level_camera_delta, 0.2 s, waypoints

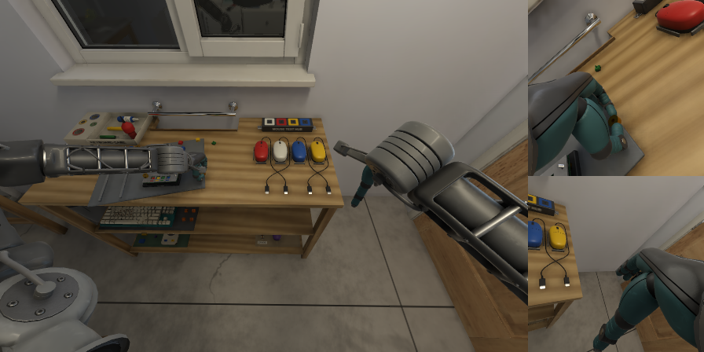R 244 389 267, 0 100 0, 65 0 76, 96, tips 15 -12 123, 21 106 124, 4 106 125, -13 107 122. L -235 607 470, 1 100 0, -9 0 -100, 5, tips 18 -32 106, 18 -60 108, 7 -44 69, -10 -40 61. Camera 625, 0 80 61, 100 0 0

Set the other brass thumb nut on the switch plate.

L495478500500473500495t499496498i501505497m500500497r500500498
